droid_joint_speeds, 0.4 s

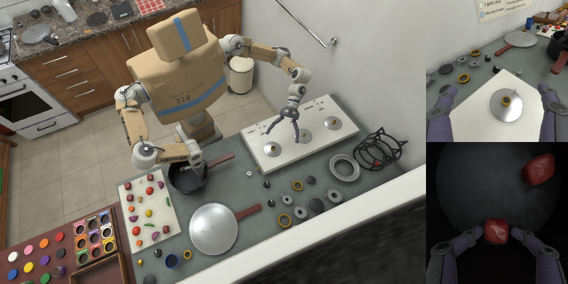R joints 91 16 -118 101 -63 -5 12, 346 -162 829, 0 0 -100, -95 31 0, 44, tips 0 -31 146, 0 30 146. L joints 29 57 -19 101 -59 6 144, 473 272 985, 49 -69 -53, -82 -58 0, 126, tips 0 75 146, 0 -74 147. Torso joints 527. Base. Camera 779 -244 1970, -43 19 -88, 54 84 -8

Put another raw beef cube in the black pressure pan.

[0.37, 0.13, 0.23, 0.32, -0.27, 0.30, 0.19, 0.59, 0.000, -0.011, 0.000, 0.000, 0.010, 0.000, 0.00, 0.00, 0.00, 0.00, 0.00, 0.00, 0.00, 0.00, 0.000, 0.000, 0.000, 0.000, 0.000, 0.000, 0.000, 0.000, 0.000, 0.000]
